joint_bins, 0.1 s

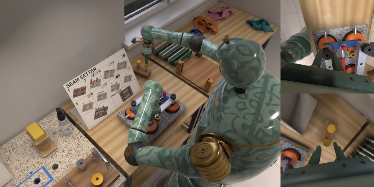R joints 76 36 -66 51 104 -108 16, 600 -375 145, 1 0 -100, 50 -87 0, 41. L joints 58 9 -66 105 116 -148 -164, 375 1 153, 0 0 -100, 81 -58 0, 29. Torso joints 366. Base. Camera 114 613 1123, 30 -57 -77, -87 -49 2

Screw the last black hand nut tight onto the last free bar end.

128 128 128 128 128 128 128 95 128 128 128 128 128 128 128 55 128 128 128 128
